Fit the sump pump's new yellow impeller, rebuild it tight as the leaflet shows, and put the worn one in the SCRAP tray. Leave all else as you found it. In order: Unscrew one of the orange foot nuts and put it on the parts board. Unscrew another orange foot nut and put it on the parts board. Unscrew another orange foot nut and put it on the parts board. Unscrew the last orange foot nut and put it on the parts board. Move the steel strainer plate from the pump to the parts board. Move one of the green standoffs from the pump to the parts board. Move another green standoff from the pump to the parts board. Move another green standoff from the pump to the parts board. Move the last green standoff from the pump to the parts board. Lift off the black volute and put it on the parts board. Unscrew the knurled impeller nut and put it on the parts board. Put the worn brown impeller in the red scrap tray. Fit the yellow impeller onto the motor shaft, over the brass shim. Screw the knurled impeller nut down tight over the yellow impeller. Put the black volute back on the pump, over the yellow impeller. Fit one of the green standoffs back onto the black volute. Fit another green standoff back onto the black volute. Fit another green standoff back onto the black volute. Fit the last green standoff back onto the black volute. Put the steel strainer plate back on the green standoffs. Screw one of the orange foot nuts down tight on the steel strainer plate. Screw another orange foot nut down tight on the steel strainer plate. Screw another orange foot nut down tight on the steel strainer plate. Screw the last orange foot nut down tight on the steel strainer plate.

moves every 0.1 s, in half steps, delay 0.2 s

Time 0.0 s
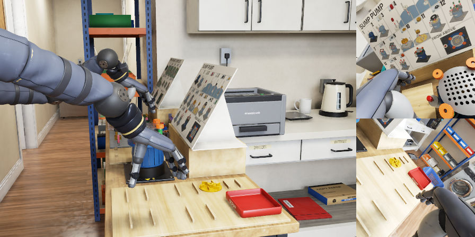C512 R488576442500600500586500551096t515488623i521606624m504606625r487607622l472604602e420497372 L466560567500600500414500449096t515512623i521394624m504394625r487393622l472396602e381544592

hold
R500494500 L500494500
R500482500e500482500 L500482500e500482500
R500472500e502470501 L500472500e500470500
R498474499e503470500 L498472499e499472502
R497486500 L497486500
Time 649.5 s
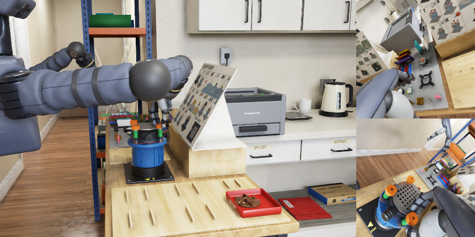C512 R487564537498600503431496572031t515524625i523570626m506569625r490540566l479539559e488521445 L423553627500600500415500448096t515512623i521394624m504394625r487393622l472396602e333538638

R499500502498386499500
R499500502498386499500e494494613
R499500502498386499500e485474605
R500498503498386496500e475444597
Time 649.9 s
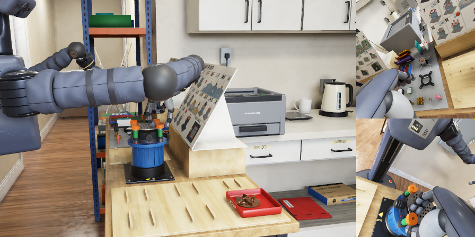C512 R487565537495600501400495495031t515524625i523570626m506569625r490540566l479539559e490522469 L423553627500600500415500448096t515512623i521394624m504394625r487393622l472396602e333538638

R500498503498386496500e464416585
R500498500498388496500e456404570
R503498497498402496500e463426547
R503498497497444497500
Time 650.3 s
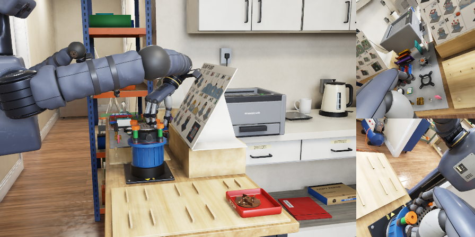C512 R486565538497600498446496416031t515524625i523570626m506569625r490540566l479539559e483507487 L423553627500600500415500448096t515512623i521394624m504394625r487393622l472396602e333538638

hold
R504502498500498497500
R501500498
hold
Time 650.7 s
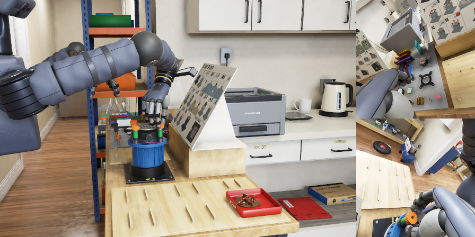C512 R487565537498600496460496408031t515524625i523570626m506569625r490540566l479539559e481503490 L423553627500600500415500448096t515512623i521394624m504394625r487393622l472396602e333538638

Rt500506500i500494500m500495500
hold
R501500498500502500500t500506500i500494500m500495500
R500500500500504500500t500501500i500494500m500495500
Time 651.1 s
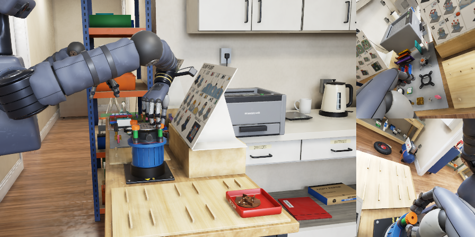C512 R487564537499600496460496408023t515528625i523565626m506566626r490540566l479539559e481503489 L423553627500600500415500448096t515512623i521394624m504394625r487393622l472396602e333538638

R500500500500512500500i500499500m500495500
R500500500500530500500t500504499i500497499m500499499e502502494
R500500500502552501500t501510497i499495498m500498498r500500499l500500499
R501500498502580501500t501514497i499493498m500496498r500500497l500500497e515508470
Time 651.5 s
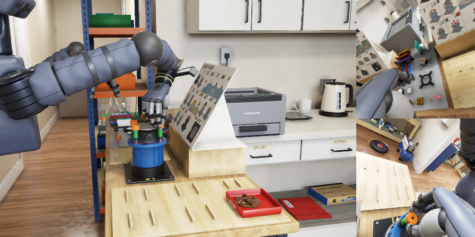C512 R487564537499600496449496414020t515528625i524564626m506563626r490540566l479539559e481503489 L423553627500600500415500448096t515512623i521394624m504394625r487393622l472396602e333538638

R501500498502600501500t502515496i499492498m500494498l501500497
R500498497500606500500r500500497e518502432
R498500499500608500500r500500497l501501498e524518410
R498500499502610501500t503514496l501501498e528540390
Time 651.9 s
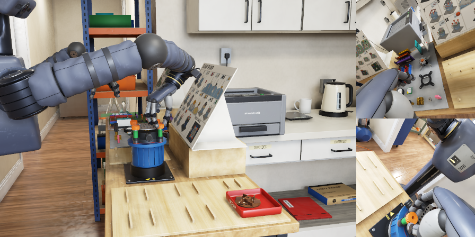C512 R487564537497600498406497466018t514530625i525563626m506563625r490540563l479539556e485504479 L423553627500600500415500448096t515512623i521394624m504394625r487393622l472396602e333538638

R500498497502610501500r500500497l500500498
R498498496503608500500t503514496l500500498
R497498497501608498500r500501497l500500498
R497500497501608498500e479474401
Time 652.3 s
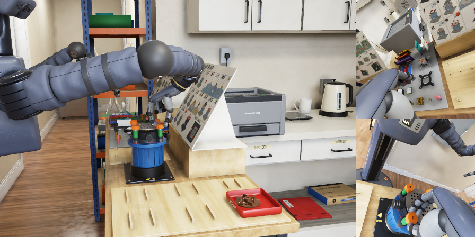C512 R487565537497600501412497547018t514530625i525563626m506563625r490540560l479540554e487509455 L423553627500600500415500448096t515512623i521394624m504394625r487393622l472396602e333538638

R498500499503604500500t504514496r500501498l500501498
R496498499503594500500e467448440
R496498499503584500500
R496498502501572498500i498492497r500501499l500501499e460416495
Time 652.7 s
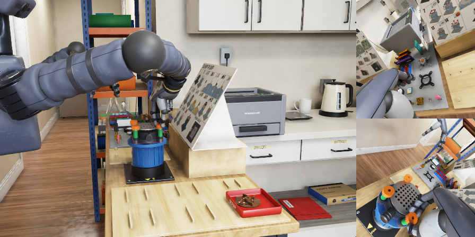C512 R487565537499600503470496595018t514530624i525563626m506563625r490541557l478541551e482501438 L423553627500600500415500448096t515512623i521394624m504394625r487393622l472396602e333538638

R496498502500558497500
R497498500500548497500
R497498500498544499500t506515496i498493498r499501499e464434530
R497498500498544499500e478462520
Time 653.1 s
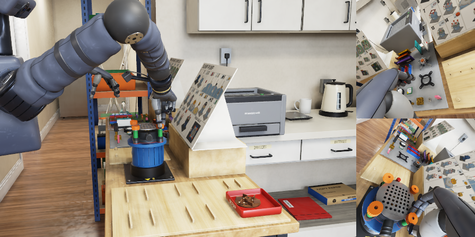C512 R487565537501600504517496598018t513529624i524562625m506563625r490542556l478542551e473483440 L423553627500600500415500448096t515512623i521394624m504394625r487393622l472396602e333538638

R496500499500546500500e489480517
R496500499500550500500e501496511
R497498500500554497500t509514496r500501500e514514512
R499498502500556497500e521524515
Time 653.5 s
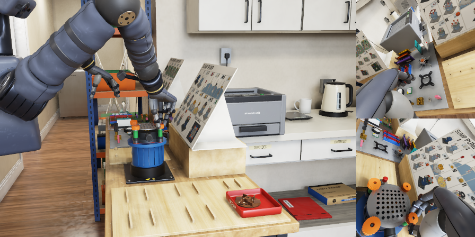C512 R487565537501600503555497584018t511530624i524563626m506563626r489542556l478542550e471479444 L423553627500600500415500448096t515512623i521394624m504394625r487393622l472396602e333538638

R499500502500572497500t508513497m499493497e530532536
R500500500498594499500t506513497m499492497e528524569
R502500501498606499500m500491496
R504500498498610499500t501512497m500490496
